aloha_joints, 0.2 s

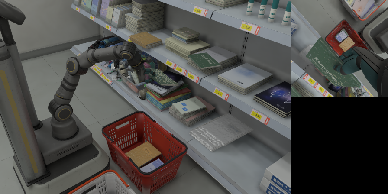R joints 1 25 -71 61 -128 -93 -57, 458 -290 726, 93 0 -37, -37 0 -93, 5, tips 14 33 103, 18 51 104, 4 50 105. Torso joints 10. Base. Camera -276 -1178 1378, 51 66 -56, 79 -61 0
[0.011, 0.428, -1.247, 1.067, -2.238, -1.621, -0.992, 0.06, 0.014, 0.033, 0.103, 0.018, 0.051, 0.104, 0.004, 0.050, 0.105, 0.010, 0.000, 0.000, 0.000]

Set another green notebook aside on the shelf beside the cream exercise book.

[0.010, 0.428, -1.248, 1.064, -2.237, -1.619, -0.988, 0.00, 0.014, 0.051, 0.095, 0.017, 0.042, 0.101, 0.003, 0.044, 0.102, 0.010, 0.000, 0.003, 0.000]
